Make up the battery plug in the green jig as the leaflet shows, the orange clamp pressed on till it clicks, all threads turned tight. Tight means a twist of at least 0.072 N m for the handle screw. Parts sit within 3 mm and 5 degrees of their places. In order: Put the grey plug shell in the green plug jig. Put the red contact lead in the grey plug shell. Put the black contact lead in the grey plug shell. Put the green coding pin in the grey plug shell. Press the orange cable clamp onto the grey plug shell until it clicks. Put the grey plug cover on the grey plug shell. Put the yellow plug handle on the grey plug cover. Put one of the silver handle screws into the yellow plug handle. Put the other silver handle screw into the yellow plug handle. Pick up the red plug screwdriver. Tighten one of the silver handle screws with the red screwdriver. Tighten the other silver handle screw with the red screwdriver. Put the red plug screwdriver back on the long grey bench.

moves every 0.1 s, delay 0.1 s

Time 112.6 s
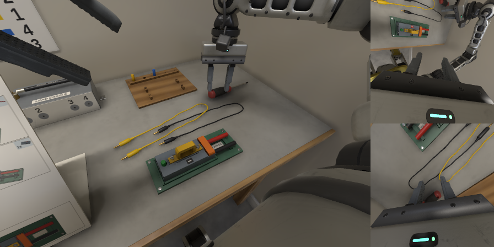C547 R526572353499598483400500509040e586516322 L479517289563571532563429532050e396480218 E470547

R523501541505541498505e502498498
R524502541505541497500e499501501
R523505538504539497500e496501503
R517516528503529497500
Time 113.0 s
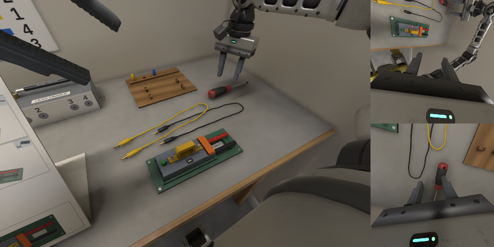C547 R536573371494600492425500566045e587516321 L479517290563571532563429532050e397480218 E470547

R511524517502518498500
R505521508501509499500
R502511502
R500504500
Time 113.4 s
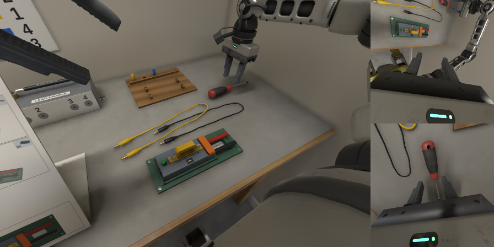C547 R542580380495600497449500586045e586518322 L479517289563571532563429532050e397480218 E470547

hold
hold
R499500500
hold
hold
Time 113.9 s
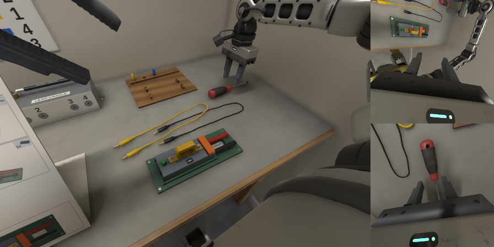C547 R542582380495600497449500586045e586518323 L479517290563571532563429532050e397480218 E470547

hold
R499510501500500500497
R498520503500501500500
R498525503
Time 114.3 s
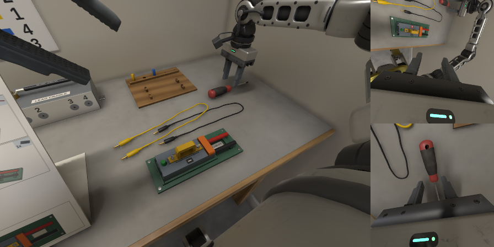C547 R541584380495600497449500586042e585519323 L479517290563571532563429532050e397480218 E470547

R499523501
R500515500
R500507500
hold
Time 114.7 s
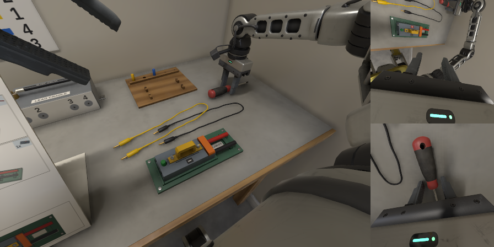C547 R541593381495600497450500587042e584521324 L479517289563571532563429532050e397480218 E470547

hold
R500500500500500500460
R500500500500500500460
R500500500500500500460
R500500500500500500490
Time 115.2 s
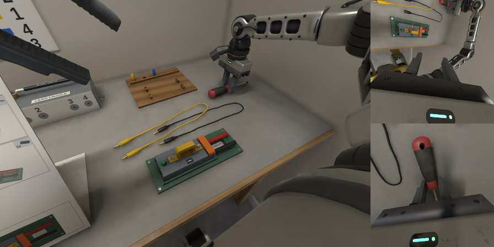C547 R541593381495600497450500587027e584521324 L479517290563571532563429532050e397480218 E470547

R500500500500500500490
R500500500500500500490
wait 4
R500488500
R499474499
R497461495500500501500
R494453489498500503500
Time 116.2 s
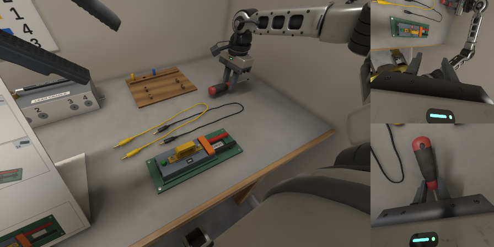C547 R541588381495600497450500587027e584520324 L479517289563571532563429532050e397480218 E470547

R488449480496501507500e510487491
R482451470494501511500e513490489
R478456462493501513500e515495488
R476461458492501513500
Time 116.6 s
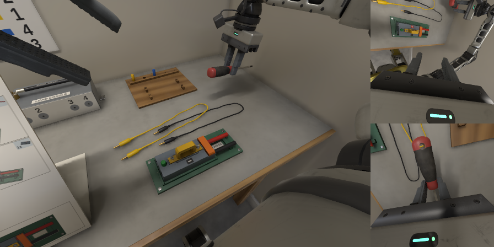C547 R536567372485599493451499587027e589516320 L479518290563571532563429532050e397480218 E470547

R474465454493501512500
R472469451493501512500
R471473450493501511500
R471477449493501511500
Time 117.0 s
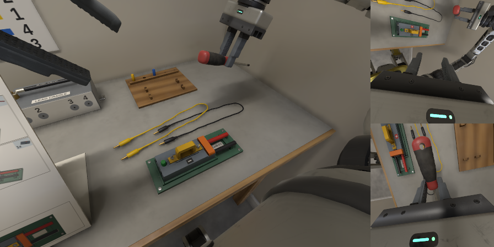C547 R525551353467593484452499588027e595516315 L479517290563571532563429532050e397480218 E470547

R471480448494500511500
R470482447494500511500
R470485446494501510500
R470487446494501510500e504498495
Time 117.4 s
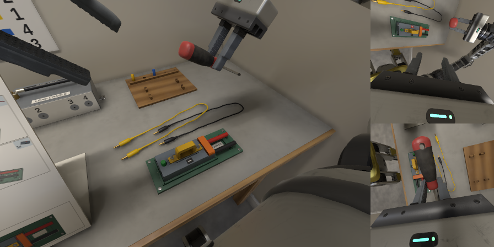C547 R512542330453585476453499588027e599518312 L479517290563571532563429532050e396480218 E470547

R470489447494501510500
R471492449494500509500
R476495457495500508500
R482497466496500506500
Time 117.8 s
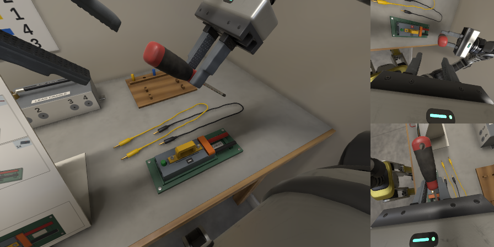C547 R500537308442576471454499589027e600516311 L479517289563571532563429532050e397480218 E470547

R488498479497500504500
R493499490
hold
R499500499
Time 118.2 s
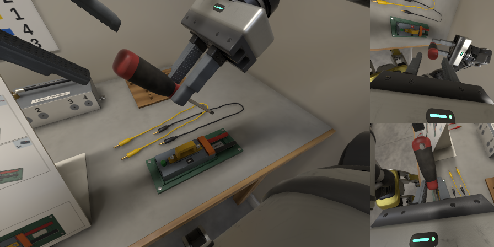C547 R494537297438571468454500589027e599515311 L479517290563571532563429532050e397480218 E470547

hold
hold
hold
L508508504
L515517508
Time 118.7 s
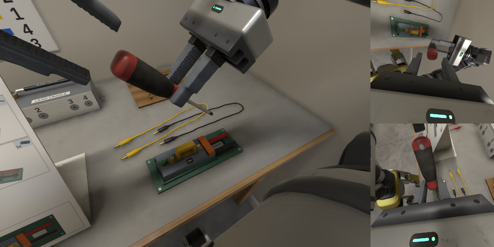C547 R494537297438571468454500589027e598515312 L479517289563571532563429532050e397480218 E470547

L521524511e513493520
L524526512e516492523
L522524511e516495523
L517519509e513497518
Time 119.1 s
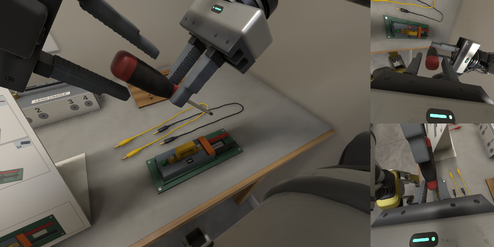C547 R494537297438571468454500589027e598515312 L487527294563571532563429532050e402478226 E470547

L510511505e508498511
L504505502e504499505
hold
L500500500
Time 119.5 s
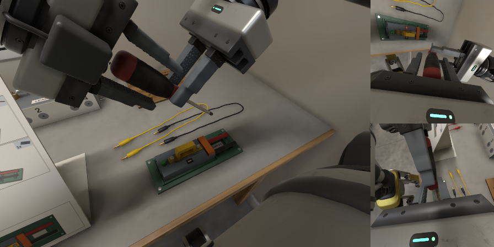C547 R494537297438571468454500589027e598515312 L492532296563571532563429532050e406477232 E470547

L500499500500500500460
L500500500500500500460
L500500500500500500461
hold
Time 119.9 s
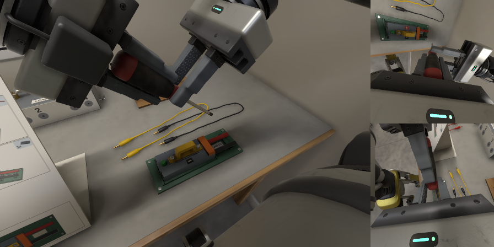C547 R494537297438571468454500589027e598515312 L493532296563571532563429532029e406477232 E470547

hold
hold
R500500500500500501518
hold
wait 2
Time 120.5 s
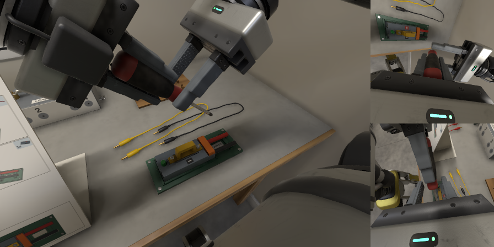C547 R494537297437571468454500589045e599515311 L493532296563571532563429532029e406477232 E470547

R505495502
R513486506
R526484513501501498500
R540491520503500494500
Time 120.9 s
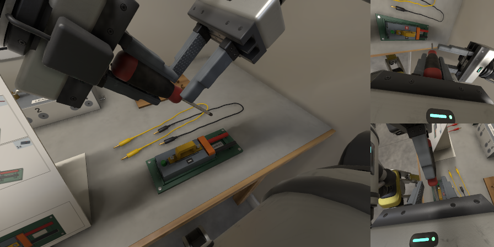C547 R498533299437571468455500589045e600516310 L493532296563571532563429532029e406477232 E470547

R537498519502500494500 Le496505503
R519500510501500497500 Le490512507
Le487519511
Le486522512
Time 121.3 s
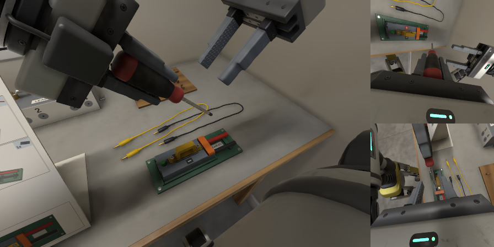C547 R510532305441575470455500589045e605522306 L493532296563571532563429532029e404479233 E470547

Le486524513
Le487526515
Le488528515
Le490530516
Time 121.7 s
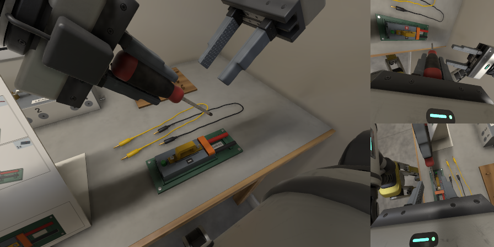C547 R510532305441575470455500589045e605522306 L493532296563571532563429532029e398490239 E470547

Le492532517
Le494533517
Le497535518
Le500535518
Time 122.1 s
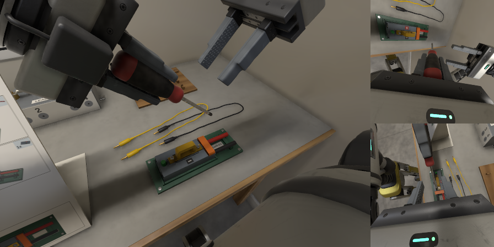C547 R510532305441575470455500589045e605522306 L492532296563571532563429532029e394503246 E470547

Le502537518
Le505538518
R506502503501500499500 L501500500499499499500e509534517
R527510514503500494500 L502501501494494499500e507516511
